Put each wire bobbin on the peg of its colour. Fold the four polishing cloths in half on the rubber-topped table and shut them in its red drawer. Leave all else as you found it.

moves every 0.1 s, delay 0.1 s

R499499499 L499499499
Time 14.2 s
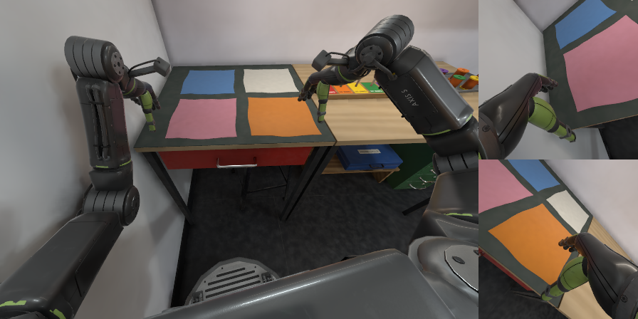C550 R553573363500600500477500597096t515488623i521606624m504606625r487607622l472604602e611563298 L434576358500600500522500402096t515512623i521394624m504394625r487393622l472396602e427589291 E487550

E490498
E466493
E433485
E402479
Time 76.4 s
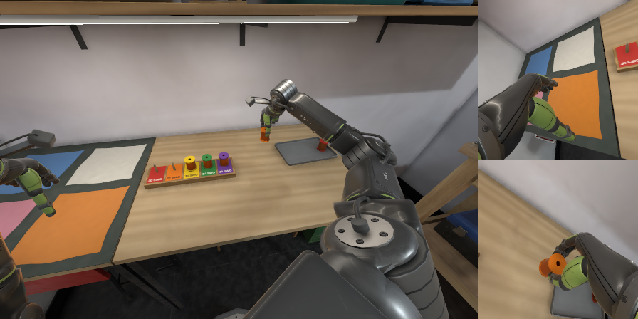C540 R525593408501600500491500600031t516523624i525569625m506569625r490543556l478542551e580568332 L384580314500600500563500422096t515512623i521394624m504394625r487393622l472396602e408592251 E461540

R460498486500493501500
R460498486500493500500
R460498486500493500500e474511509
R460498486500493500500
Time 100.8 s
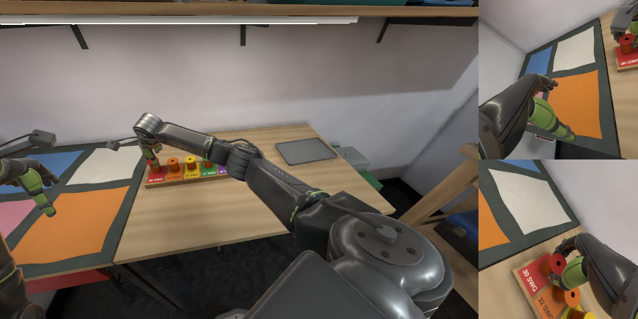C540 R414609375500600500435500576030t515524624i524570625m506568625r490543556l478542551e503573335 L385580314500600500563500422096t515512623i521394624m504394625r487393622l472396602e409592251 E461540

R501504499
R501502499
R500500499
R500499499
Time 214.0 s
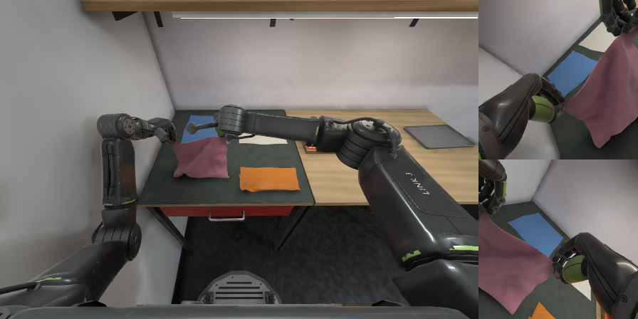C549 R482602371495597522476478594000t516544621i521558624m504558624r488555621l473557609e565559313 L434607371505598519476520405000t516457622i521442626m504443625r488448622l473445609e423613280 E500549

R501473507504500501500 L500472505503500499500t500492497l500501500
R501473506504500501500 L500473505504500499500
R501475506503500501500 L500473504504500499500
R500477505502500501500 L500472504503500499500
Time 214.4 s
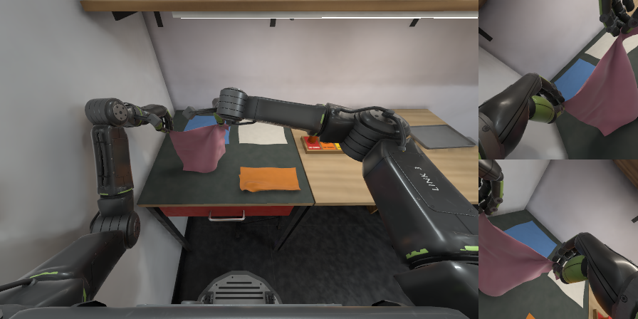C549 R482590374493596527477472593000t516544621i521558624m504558624r488555621l473557609e565554314 L433595373506597525476525406000t516457622i521442626m504443625r488448622l473446609e422608286 E500549

R500485502502500500500e498498500 L500474505503500500500
R501491501 L501478504503500500500
R501496500 L501485502
L501491501
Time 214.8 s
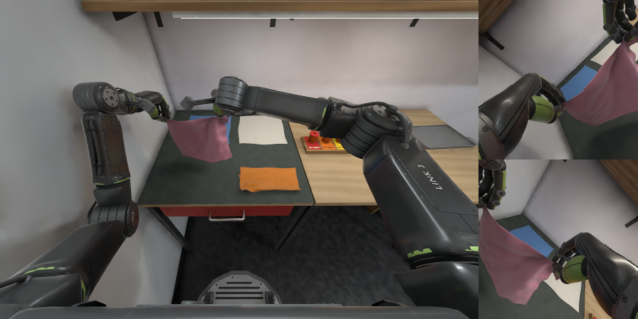C549 R481585376493596529477470593000t516544621i521558624m504558624r488555621l473557609e564551314 L433585376507596529476529407000t516457622i521442626m504443625r488448622l473446609e421603291 E500549

hold
hold
hold
hold
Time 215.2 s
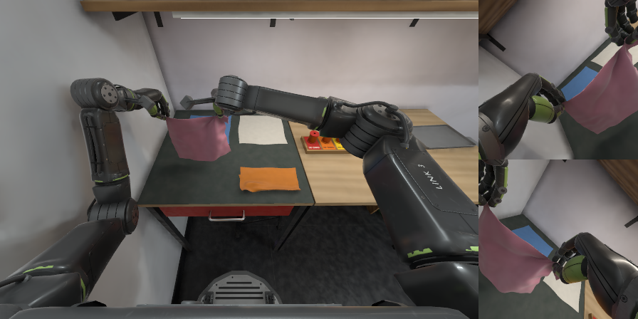C549 R481585376493596529477470593000t516544621i521558624m504558624r488555621l473557609e564551314 L433584376507596528476529407000t516457622i521442626m504443625r488448622l473446609e421602292 E500549

hold
hold
hold
hold
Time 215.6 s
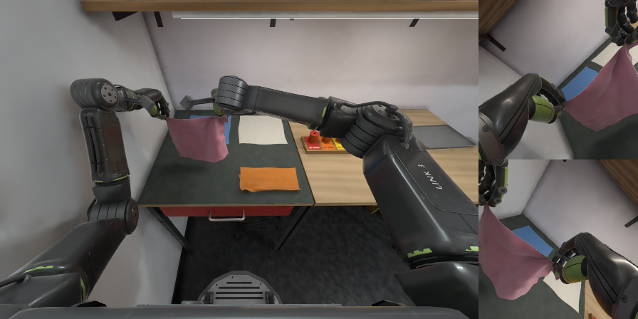C549 R481585376493595529477470593000t516544621i521558624m504558624r488555621l473557609e564551314 L433584376507596529476529407000t516457622i521442626m504443625r488448622l473446609e421602292 E500549

hold
hold
hold
hold
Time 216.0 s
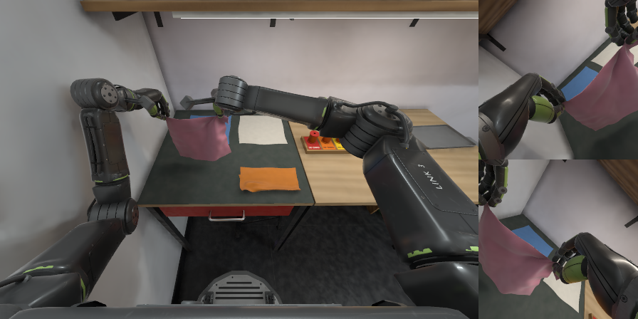C549 R481585376493596529477470593000t516544621i521558624m504558624r488555621l473557609e564551314 L433584376507596529476529407000t516457622i521442626m504443625r488448622l473446609e421602292 E500549

hold
hold
hold
hold
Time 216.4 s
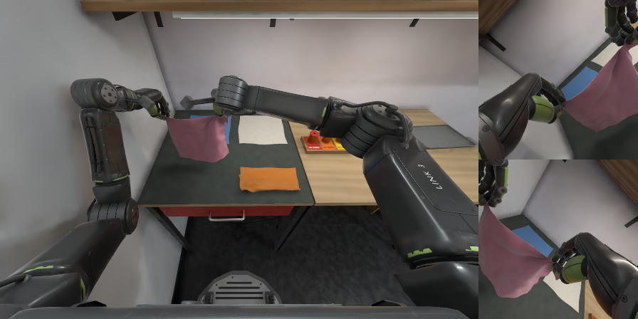C549 R481585376493596529477470593000t516544621i521558624m504558624r488555621l473557609e564551314 L433584376507596529476529407000t516457622i521442626m504443625r488448622l473446609e421602292 E500549

hold
hold
hold
hold
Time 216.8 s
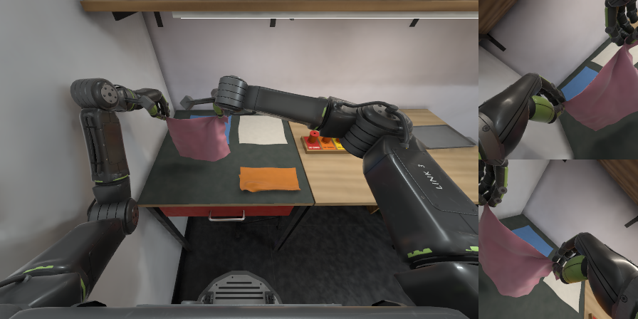C549 R481585376493596529477470593000t516544621i521558624m504558624r488555621l473557609e564551314 L433584376507596529476529407000t516457622i521442626m504443625r488448622l473446609e421602292 E500549

hold
hold
hold
hold
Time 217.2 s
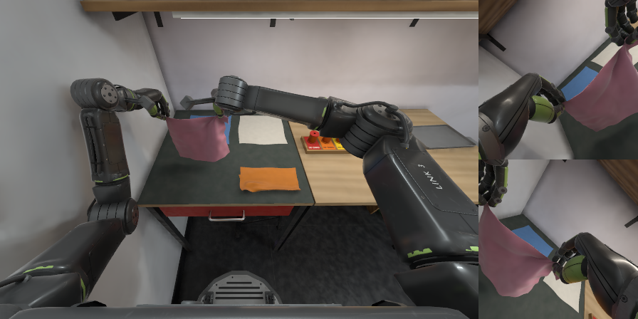C549 R481585376493596529477470593000t516544621i521558624m504558624r488555621l473557609e564551314 L433584376507596529476529407000t516457622i521442626m504443625r488448622l473446609e421602292 E500549

hold
hold
hold
hold
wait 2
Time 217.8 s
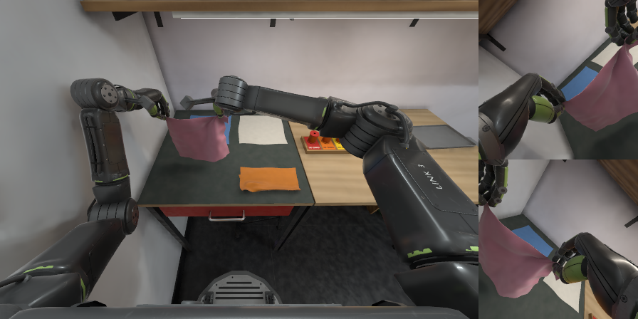C549 R481585376493596529477470593000t516544621i521558624m504558624r488555621l473557609e564551314 L433584376507596529476529407000t516457622i521442626m504443625r488448622l473446609e421602292 E500549

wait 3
R501500500 L501499500
R501502502 L501501502
R501505507 L501505507
R502508511 L500508510
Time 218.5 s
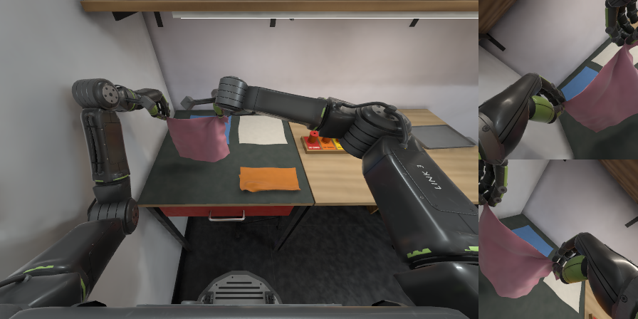C549 R481586377493596529477470593000t516544621i521558624m504558624r488555621l473557609e564552314 L433585377507596529476529407000t516457622i521442626m504443625r488448622l473446609e421602292 E500549

R502511511 L500510511
R501512509 L500512509
R501513503 L500513503
R501513496 L501513495501500500500
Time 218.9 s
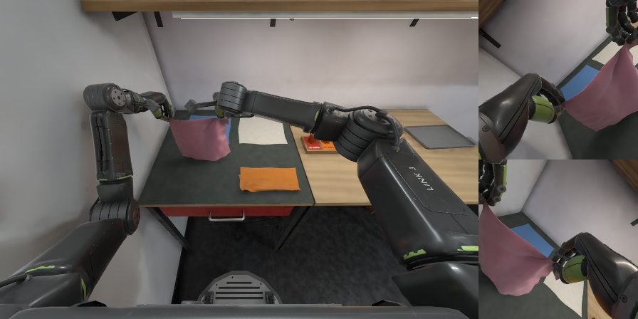C549 R481591382493596529477471593000t516544621i521558624m504558624r488555621l473557609e562554314 L432590382507596528476529407000t516457622i521442626m504443625r488448622l473446609e422602292 E500549

R502513489 L501513489
R502514485 L501513486e503514487
R501514482 L501513482
R501514479501500501500 L502514478
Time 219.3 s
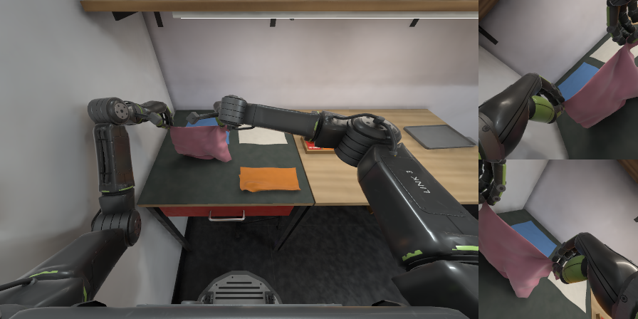C549 R482598378493595529477470593000t516544621i521558624m504558624r488555621l473557609e563558313 L433597378507595529476530408000t516457622i521442626m504443625r488448622l473446609e422607287 E500549

R501514477 L501514476501500500500
R501514476501500500500 L501513476
R501514475 L501513475501500499500
R501514475 L501514475
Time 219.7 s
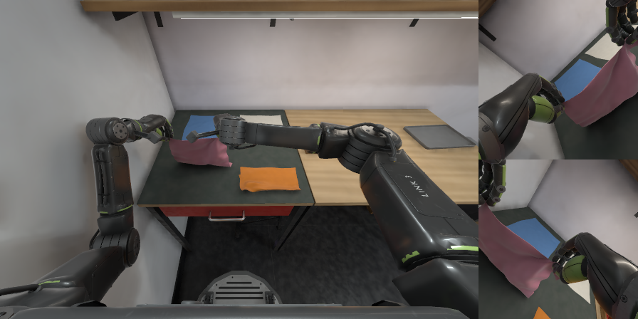C549 R481604368493595531477469592000t516544621i521558624m504558624r488555621l473557609e566562313 L433603368507595531477531408000t516457622i521442626m504443625r488448622l473446609e422615277 E500549

R501514475501500500500 L501514476
R501513476 L501512476501501500500
R501511477 L501511477
R500510477 L501510477e504510478
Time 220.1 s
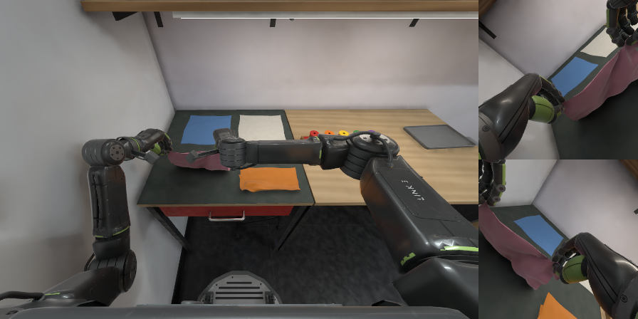C549 R482611357493595532477468592000t516544621i521558624m504558624r488555621l473557609e568566312 L432610357508594532476533409000t516457622i521442626m504443625r488448622l473446609e422621265 E500549

R500509478501500501500 L501509478
R501509478 L501509478500500500500
R501509478 L501508478
R500509478e497499501 L501508478501500500500
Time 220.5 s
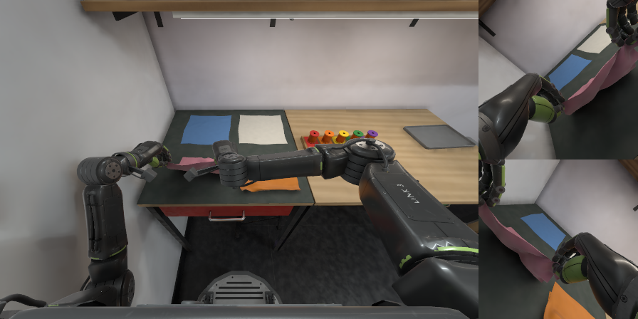C549 R481615348492594533477466591000t516544621i521558624m504557624r488555621l473557609e568570311 L432614348508594532477533409000t516457622i521442626m504443625r488448622l473446609e423625255 E500549

R500509478e494488504 L501509478
R501508478501500500500e493484505 L501509478
R501507480e492487504 L501507480
R501507483e490490503 L501506482
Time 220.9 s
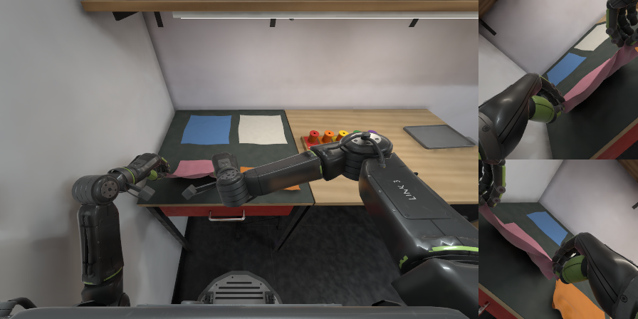C549 R481619339492594533477465591000t516544621i521558624m504557624r488555621l473557609e566567312 L432618339508594533477534409000t516457622i521442626m504443625r488448622l473446609e424627244 E500549

R501504488e493493502 L501504488
R501502493e495496501 L501502494
Re498496501 L501500497
hold
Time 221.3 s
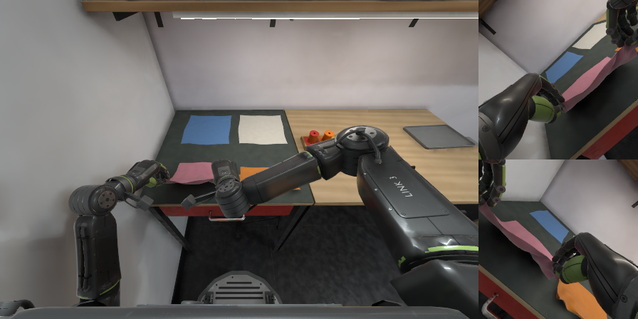C549 R481621334492594533477466591000t516544621i521558624m504557624r488555621l473557609e563564313 L432620334508594533477534409000t516457622i521442626m504443625r488448622l473446609e425628237 E500549

L501499499
hold
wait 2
R501499500 L501499500
R500499501 L501499502
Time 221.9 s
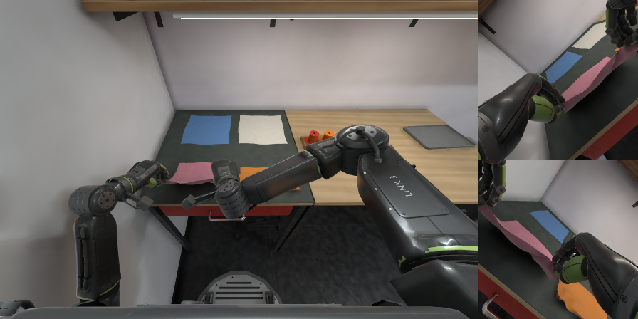C549 R481621334492594533477466591000t516544621i521558624m504557624r488555621l473557609e563563313 L432620334508594533477534409000t516457622i521442626m504443625r488448622l473446609e425628237 E500549

R500499505499500500500 L501499506499500500500
R500498508498500499500 L500498510498500501500
R500499511497500499500 L500499512497500501500
R499500512496500499500 L500500514496500501500
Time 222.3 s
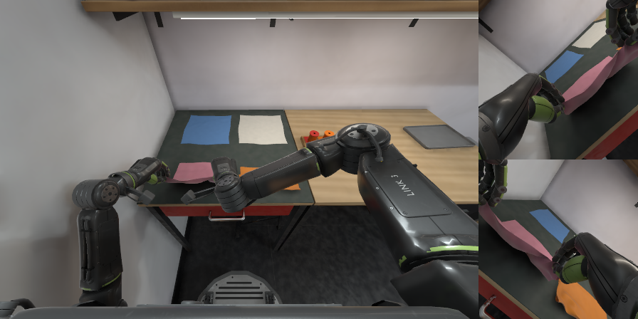C549 R481621337493595531477468592000t516544621i521558624m504557624r488555621l473557609e563562314 L432620338508595531476532408000t516457622i521442626m504443625r488448622l473446609e424628241 E500549

R500502513495500499500 L500502515496500501500
R500503514495500499500 L500503515495500502500
R501504514495500499500 L501504516494500502500
R500505514494500499500 L501505517494500502500
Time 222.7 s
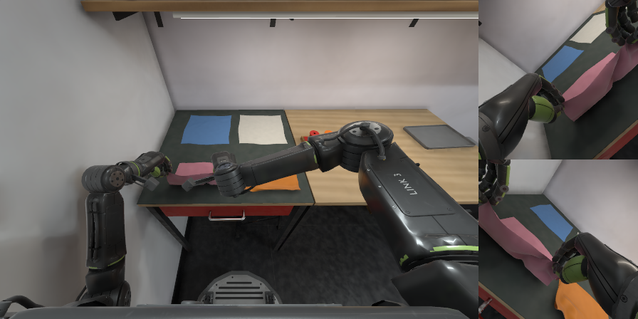C549 R481623343495597524476476594000t516544621i521558624m504557624r488555621l473557609e564561314 L432622345506597523476524406000t516457622i521442626m504443625r488448622l473446609e422626249 E500549

R501506515494500499500 L501506516494500502500
R501506515494500499500 L501506516495500501500
R501507514494500499500 L501507516494500501500
R501508514494500499500 L501508516494499502500
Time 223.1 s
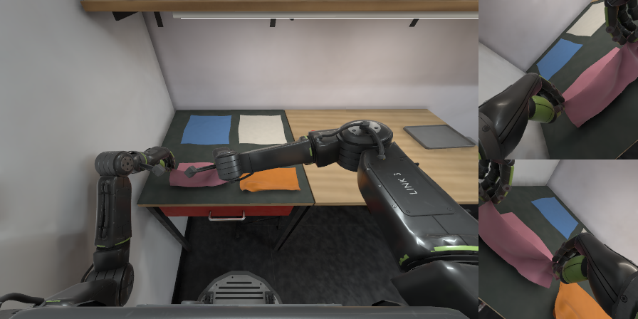C549 R481626350497599514476486596000t516544621i521558624m504557624r488555621l473557609e563560313 L432626352504599514475515404000t516457622i521442626m504443625r488448622l473446609e422623259 E500549

R501510514494500499500 L501509516494499502500
R501510514494500499500 L501510516494500502500
R500510513494500499500 L501510515495500502500
R500509512495500499500 L501510514496500501500
